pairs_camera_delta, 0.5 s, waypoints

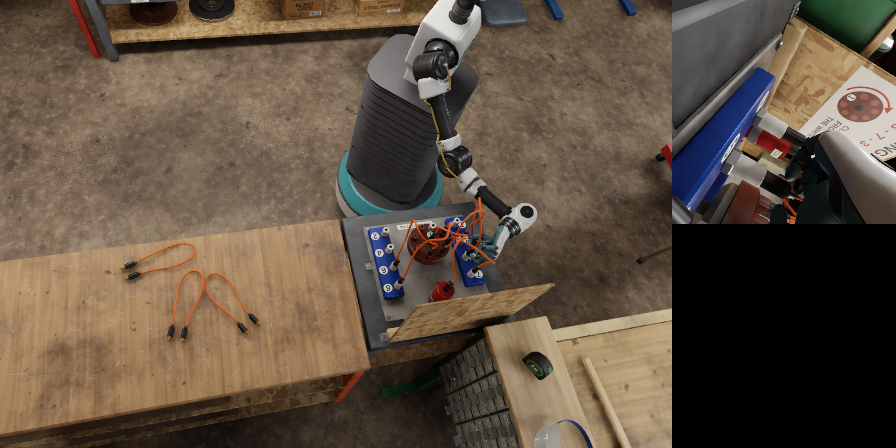R 426 84 1618, -100 5 6, 2 89 -46, 15, tips 17 26 108, 17 68 108, 6 44 71, -10 40 64, -22 40 57. Base. Camera 2387, 10 -45 -89

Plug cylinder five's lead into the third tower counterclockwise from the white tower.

position x=+47 y=-5 z=-9 rotation rx=+0.4 ry=+0.1 rz=-0.1 grip=+1 thumb thumb_x=+0 thumb_y=-1 thumb_z=-2 index index_x=+0 index_y=+1 index_z=+0 middle middle_x=+0 middle_y=+0 middle_z=+3 ring ring_x=+0 ring_y=+0 ring_z=+1 little little_x=+1 little_y=+0 little_z=+3 | base forward=+0 left=+0 turn_left=+0.0
